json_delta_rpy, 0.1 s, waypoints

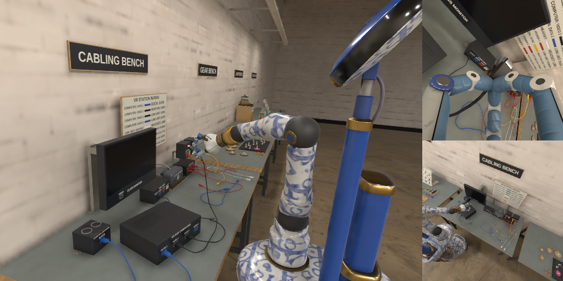R 509 -168 367, 85 -22 -48, 1 -90 44, 0, tips 0 -8 133, 5 4 131, -7 7 134. Base. Camera 91 878 702, 30 -92 -24, -94 -32 6

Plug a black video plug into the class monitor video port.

{"arm": {"position": {"x": -33.3, "y": 57.8, "z": 40.8}, "rotation": {"roll": -0.7, "pitch": -2.3, "yaw": 1.5}, "grip": 0.17, "thumb": {"thumb_x": 0.0, "thumb_y": 21.9, "thumb_z": -20.6}, "index": {"index_x": -24.2, "index_y": -14.8, "index_z": -28.1}, "middle": {"middle_x": 26.8, "middle_y": -18.3, "middle_z": -33.6}}, "base": {"forward": -0.2, "left": -0.3, "turn_left": 0.0}}
